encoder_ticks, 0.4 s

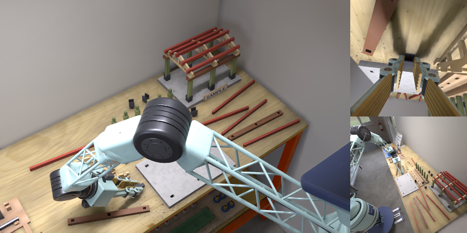R joints -40 54 90 -34 72 152, 690 319 13, 0 -70 -71, 100 -1 0, 22. Torso joints 118. Base. Camera -61 730 1379, 52 -41 -75, -60 -80 3
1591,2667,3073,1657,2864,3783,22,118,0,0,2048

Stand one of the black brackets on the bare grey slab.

1601,2616,3095,1678,2858,3697,0,118,0,0,2048
